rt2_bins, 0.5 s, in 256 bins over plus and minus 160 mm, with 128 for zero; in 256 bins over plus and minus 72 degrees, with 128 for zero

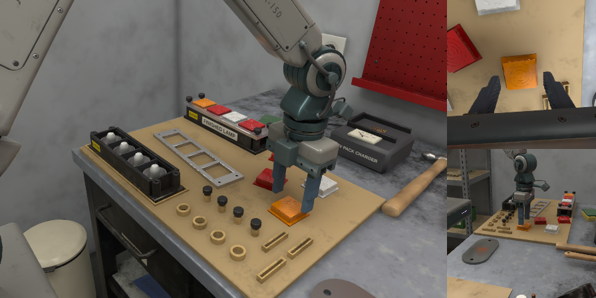R 550 -28 53, 0 0 -100, -6 -100 0, 58. Base. Camera 110 -321 415, 60 65 -48, 75 -66 5

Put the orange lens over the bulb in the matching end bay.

0 128 130 115 128 128 129 120 128 128 128
